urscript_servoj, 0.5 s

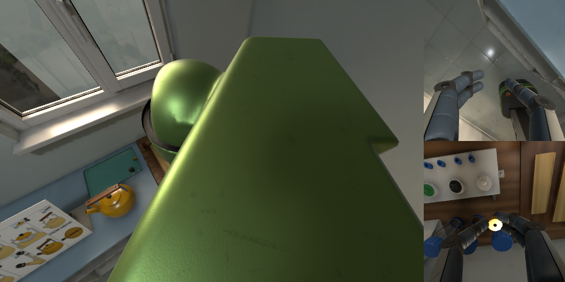R joints 63 17 91 -39 -96 -110, 252 -698 194, 0 -1 -100, 78 63 0, 15, tips 0 -17 145, 12 13 145, -12 17 147. L joints 13 27 64 39 -101 69, 626 268 121, 10 -2 -99, -18 -98 0, 36, tips 0 27 146, 12 -26 147, -12 -26 147. Torso joints 732. Base. Head -85 57. Camera 43 -70 945, 5 -55 -83, -100 -9 0
servoj([1.0955, 0.3050, 1.5821, -0.6833, -1.6789, -1.9259]) # right
rq_move(225) # right
set_thumb([0.000, -0.017, 0.145]) # right
set_index([0.012, 0.013, 0.145]) # right
set_middle([-0.012, 0.017, 0.147]) # right
servoj([0.2242, 0.4660, 1.1251, 0.6889, -1.7671, 1.2012]) # left
rq_move(182) # left
set_thumb([0.000, 0.027, 0.146]) # left
set_index([0.012, -0.026, 0.147]) # left
set_middle([-0.012, -0.026, 0.147]) # left
set_torso([0.732])
set_base([0.000, 0.000, 0.0000])
set_head([-1.4827, 0.9865])

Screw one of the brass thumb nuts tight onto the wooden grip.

servoj([1.0975, 0.3066, 1.5795, -0.6831, -1.6773, -1.9265]) # right
rq_move(254) # right
set_thumb([0.000, -0.012, 0.144]) # right
set_index([0.012, 0.010, 0.144]) # right
set_middle([-0.012, 0.009, 0.145]) # right
servoj([0.2225, 0.4641, 1.1293, 0.6892, -1.7682, 1.2034]) # left
rq_move(183) # left
set_thumb([0.000, 0.027, 0.145]) # left
set_index([0.012, -0.026, 0.146]) # left
set_middle([-0.012, -0.026, 0.146]) # left
set_base([0.000, 0.000, -0.0001])
